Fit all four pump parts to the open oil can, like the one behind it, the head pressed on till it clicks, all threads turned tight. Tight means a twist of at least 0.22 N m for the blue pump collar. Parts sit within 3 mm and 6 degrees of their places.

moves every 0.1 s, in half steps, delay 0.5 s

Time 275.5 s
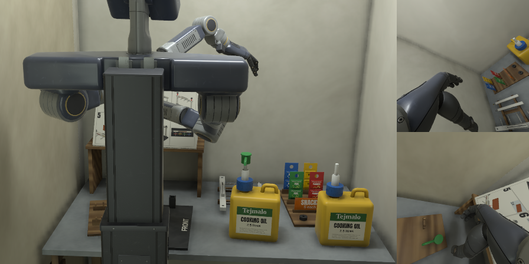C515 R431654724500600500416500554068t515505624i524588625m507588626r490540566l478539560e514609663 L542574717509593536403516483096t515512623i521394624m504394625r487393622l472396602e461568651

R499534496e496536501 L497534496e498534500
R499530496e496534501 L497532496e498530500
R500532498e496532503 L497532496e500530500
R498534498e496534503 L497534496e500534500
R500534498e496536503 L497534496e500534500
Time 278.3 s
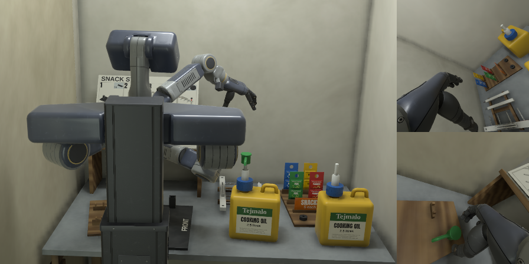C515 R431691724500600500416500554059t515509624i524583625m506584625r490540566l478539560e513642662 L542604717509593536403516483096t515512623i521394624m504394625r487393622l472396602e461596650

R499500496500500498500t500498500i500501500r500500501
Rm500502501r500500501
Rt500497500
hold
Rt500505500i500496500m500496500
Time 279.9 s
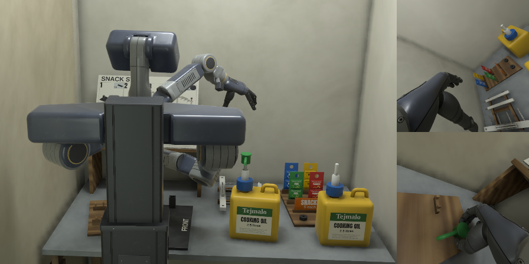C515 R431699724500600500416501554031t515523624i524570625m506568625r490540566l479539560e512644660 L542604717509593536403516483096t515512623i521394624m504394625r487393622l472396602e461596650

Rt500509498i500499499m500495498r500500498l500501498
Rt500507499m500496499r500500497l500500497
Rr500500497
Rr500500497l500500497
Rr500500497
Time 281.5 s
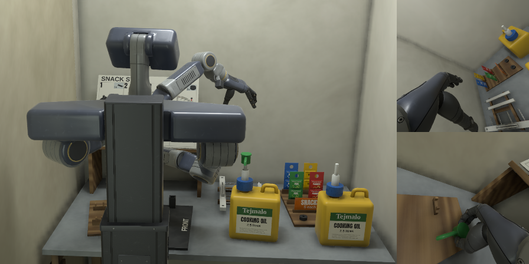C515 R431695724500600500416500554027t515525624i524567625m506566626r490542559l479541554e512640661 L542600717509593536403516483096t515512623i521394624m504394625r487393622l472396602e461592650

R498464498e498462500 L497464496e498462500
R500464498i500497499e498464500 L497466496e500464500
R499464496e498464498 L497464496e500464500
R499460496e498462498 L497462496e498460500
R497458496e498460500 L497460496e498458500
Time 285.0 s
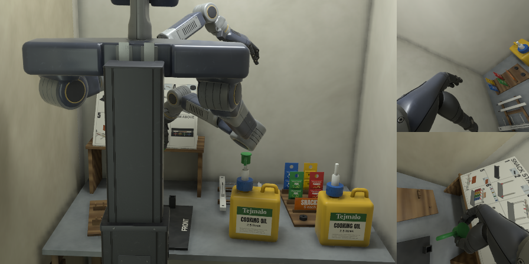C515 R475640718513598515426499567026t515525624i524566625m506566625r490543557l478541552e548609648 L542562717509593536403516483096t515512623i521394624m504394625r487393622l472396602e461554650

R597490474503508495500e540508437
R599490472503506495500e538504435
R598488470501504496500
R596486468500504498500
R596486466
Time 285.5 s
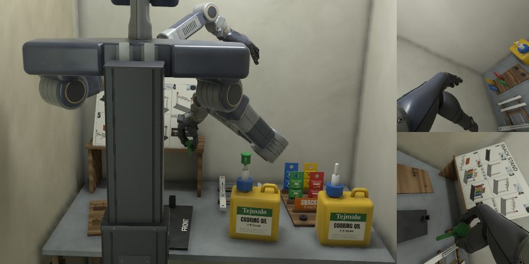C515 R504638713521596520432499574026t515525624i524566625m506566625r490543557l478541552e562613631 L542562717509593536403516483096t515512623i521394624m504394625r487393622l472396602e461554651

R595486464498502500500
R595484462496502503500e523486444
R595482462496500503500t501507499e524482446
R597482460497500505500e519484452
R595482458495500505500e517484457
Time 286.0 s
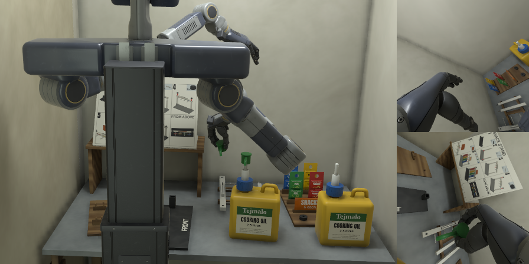C515 R532635705524595521435499576026t515525624i524566625m506566625r490543557l478541552e571614611 L542562717509593536403516483096t515512623i521394624m504394625r487393622l472396602e461554651

R594480456493498505500
R592480455493496507500
R592480455493496507500
R592480453491496508500
R592480453491496510500e522464488
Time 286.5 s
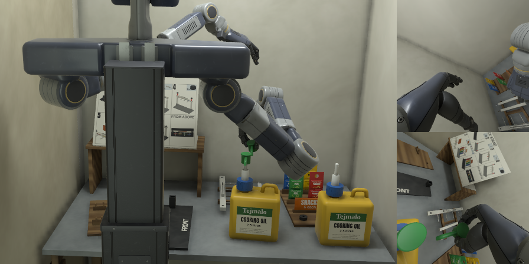C515 R559631694521596518436499577026t516525625i524566625m506566625r489543557l478541552e576610596 L542562717509593536403516483096t515512623i521394624m504394625r487393622l472396602e461554651

R592480453491496510500e525460492
R592482453491496508500e524460498
R592482453491496508500e523458506
R590484453491496508500e524454512
R588488455491496508500e523450518
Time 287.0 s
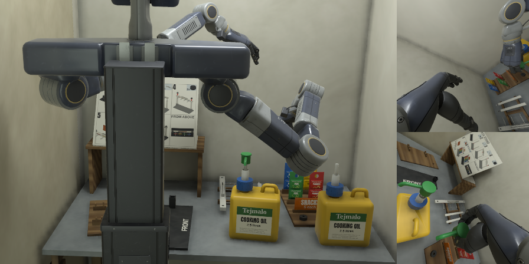C515 R585626681512599512433499574026t516525625i524566625m506566625r489543557l478541552e581603590 L542561717509593536403516483096t515512623i521394624m504394625r487393622l472396602e461554651

R578494459493496505500
R565500465493496505500
R546506474
R528512483496500501500
R512510488498500500500
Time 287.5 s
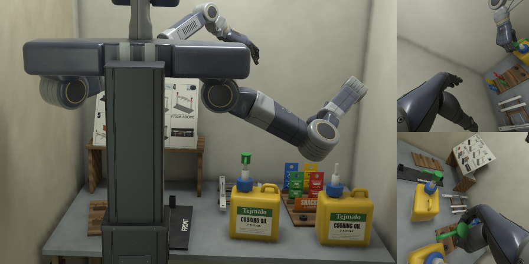C515 R611622668503600504430499571026t516525625i524566625m506566625r489543557l478541552e587591591 L542561717509593536403516483096t515512623i521394624m504394625r487393622l472396602e461554651

hold
hold
R498498498
hold
hold
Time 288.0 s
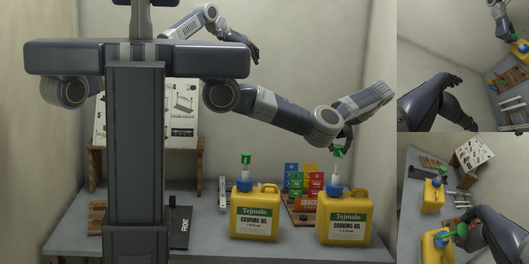C515 R623624662500600501428499570026t516525625i524566625m506566625r489543557l478541552e589586596 L542562717509593536403516483096t515512623i521394624m504394625r487393622l472396602e461554651

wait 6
R495498497
hold
hold
R496510501498500498500
R494522503496498499500
R494526501494498499500
R496522501496498499500
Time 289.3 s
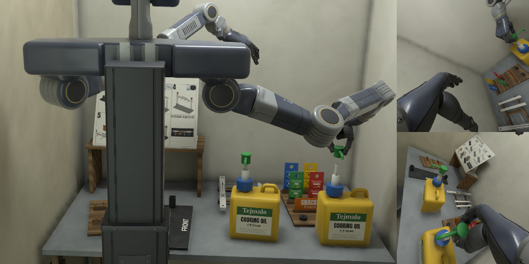C515 R623624662500600500428500570026t516525625i524566625m506566625r489543557l478541552e589586595 L542561717509593536403516483096t515512623i521394624m504394625r487393622l472396602e461554651

R496514499
R495508497500500498500
R497508496
R498506498
R498502498
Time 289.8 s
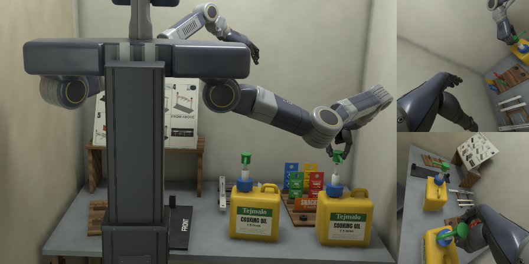C515 R622629663501600497427503569026t516525625i524566625m506566625r489543557l478541552e589587597 L542562717509593536403516483096t515512623i521394624m504394625r487393622l472396602e461554651

hold
Rt500508498i500498500m500496499
hold
hold
R498502498t500516496i499494498m499492497r500499501
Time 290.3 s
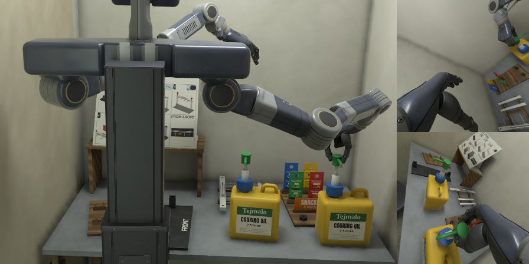C515 R622632663502600497427504569026t516525625i524566625m506566625r489543557l478541552e588588597 L542561717509593536403516483096t515512623i521394624m504394625r487393622l472396602e461554651

Rt502527491i498488496m499486494
R495504497502500500500t503534487i498484495m499482493r500500499
Rt503534486l500500499
R498506498r500501498
R498508498l500501499
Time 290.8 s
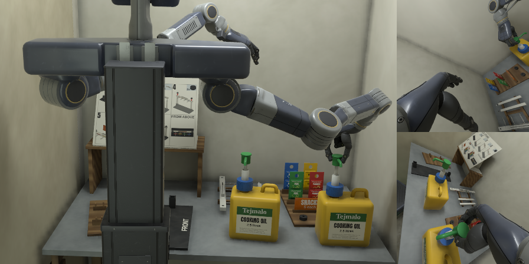C515 R622632663502600497427504569025t516526624i524566625m506566626r490542558l478541552e588588597 L542561717509593536403516483096t515512623i521394624m504394625r487393622l472396602e461554651

R497512496m500483492
R497516496502498500500
R496516499
R496518499
R496520499498500500500
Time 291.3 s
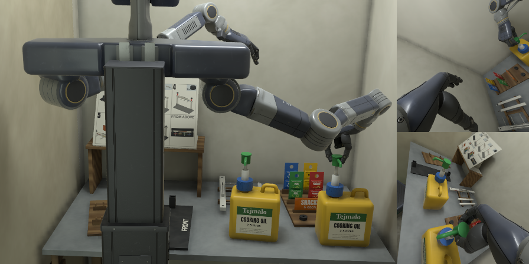C515 R622632663502600498428503569023t516527624i524565625m506565626r490543556l478541551e588589597 L542561717509593536403516483096t515512623i521394624m504394625r487393622l472396602e461554651

R498524498
R498528498
R498532498
R498530498e498504498
R497532496
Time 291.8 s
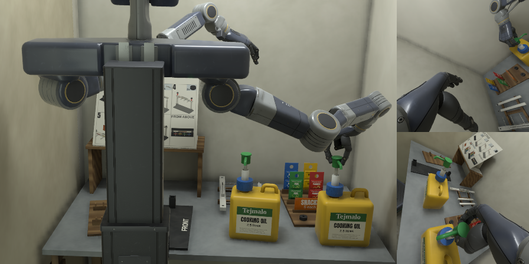C515 R622634663503600499427503568023t515526624i525564625m507565625r490543556l478542551e588590597 L542561716509593536403516483096t515512623i521394624m504394625r487393622l472396602e461554651

hold
hold
hold
R497520496
R497508496
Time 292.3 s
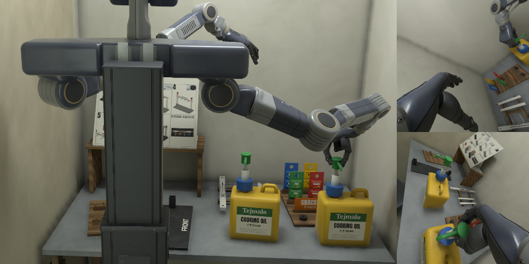C515 R622635663503600499427503568023t515526624i524564624m507564624r490543556l478542551e588589597 L541561716509593536403516483096t515512623i521394624m504394625r487393622l472396602e461554651

R498500498
R497492496
R497492496
hold
R495492497
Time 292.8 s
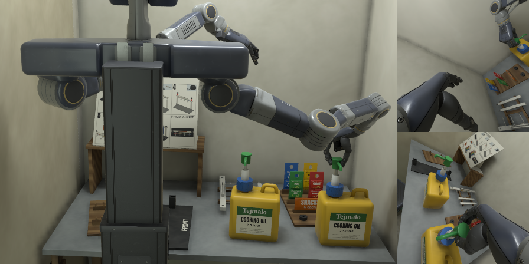C515 R622635663503600498427503568023t515526624i524564624m507564624r490543556l478542551e588589597 L542562716509593536403516483096t515512623i521394624m504394625r487393622l472396602e461553650

hold
hold
hold
hold
Rt501518495i498492498m499491497
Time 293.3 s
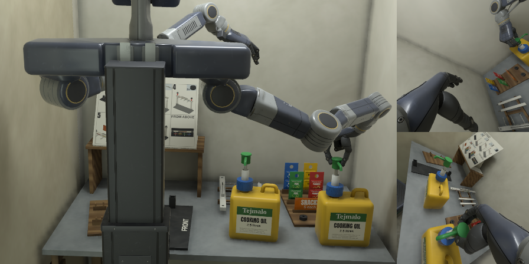C515 R622635663502600498427503568024t515526624i525564625m507565625r490543556l478542551e588589596 L542561717509593536403516483096t515512623i521394624m504394625r487393622l472396602e461554651

Rt500499500i500499500m500499500
Rt500499500i500501500m500501500
Rt500498500i500503500m500503500
Rt500498499i500504499m500504499
Rt500494500i500508500m500508500r500499502l500499501
R498500498t500486500i500516500m500515500r500498504l501498505
Rm500514500r500499503l500499503
Ri499509500r500499506l501498503
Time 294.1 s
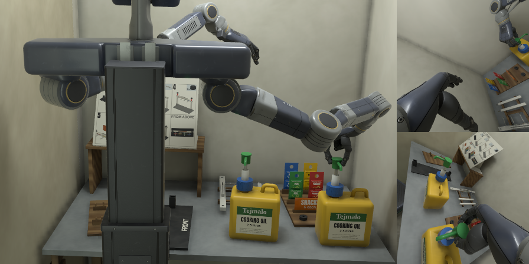C515 R622634663502600498427503568029t515523624i525567625m507567625r490543556l478542551e588589596 L542561717509593536403516483096t515512623i521394624m504394625r487393622l472396602e461554651

Rl501498503
Rr500499505
Rr500500502
Rt500501500r500500502l500500502
hold
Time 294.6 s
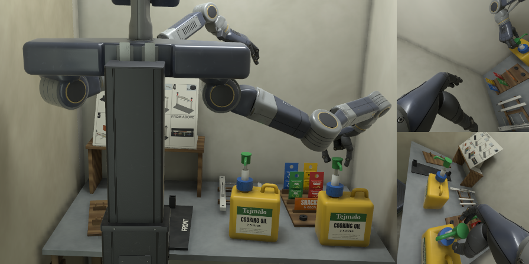C515 R622634663502600498427503568059t515510624i524583625m507584625r490541561l478540555e588589597 L542561717509593536403516483096t515512623i521394624m504394625r487393622l472396602e461554651

hold
R497472496l500501501
R495444497
R489430492
R477430483
R452444469e497502456
R430460455e487520435
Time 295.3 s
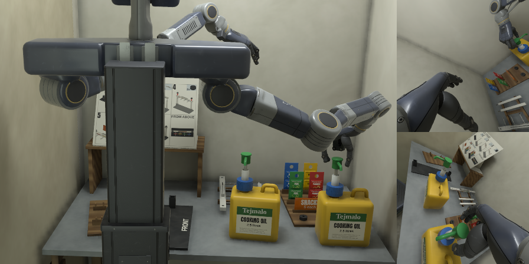C515 R622632663502600498427503568060t515509624i524584625m507584625r490540566l478539559e588588596 L542562717509593536403516483096t515512623i521394624m504394625r487393622l472396602e461554651

R427474451e482528440
R434480456e480526453
R448486468e485518468
R464490479
R482496489
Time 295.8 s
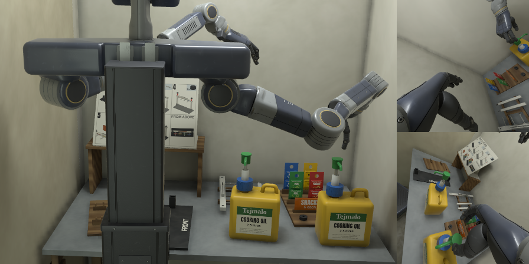C515 R613616657503600498427503568060t515509624i524584625m507584625r490540566l478539560e588588586 L542562717509593536403516483096t515512623i521394624m504394625r487393622l472396602e461554651

hold
hold
R497498496
hold
hold
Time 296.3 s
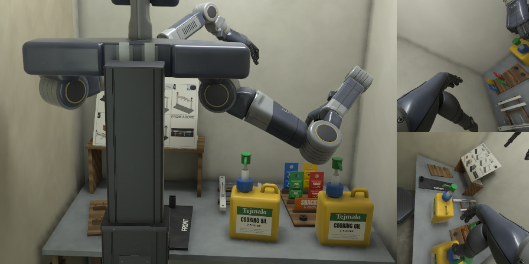C515 R601613650503600498427503568060t515509624i524584625m507584625r490540566l478539560e584592578 L542562717509593536403516483096t515512623i521394624m504394625r487393622l472396602e461554651

hold
hold
hold
hold
hold
hold
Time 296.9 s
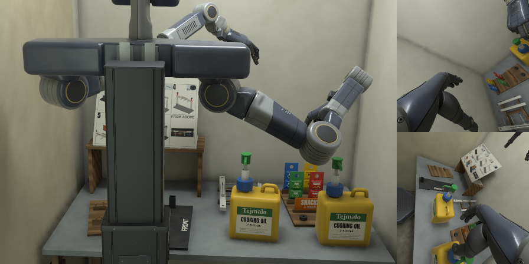C515 R601613649502600498427503568060t515509624i524584625m507584625r490540566l478539560e584592577 L542561717509593536403516483096t515512623i521394624m504394625r487393622l472396602e461554651

hold
hold
hold
hold
hold
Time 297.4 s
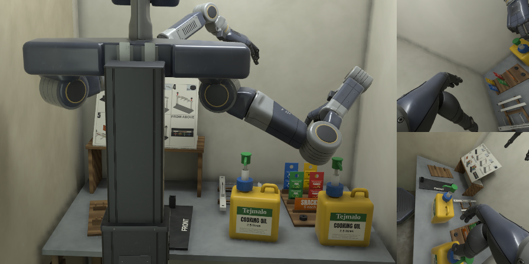C515 R601613649502600498427503568060t515509624i524584625m507584625r490540566l478539560e584592577 L542561717509593536403516483096t515512623i521394624m504394625r487393622l472396602e461554651

done
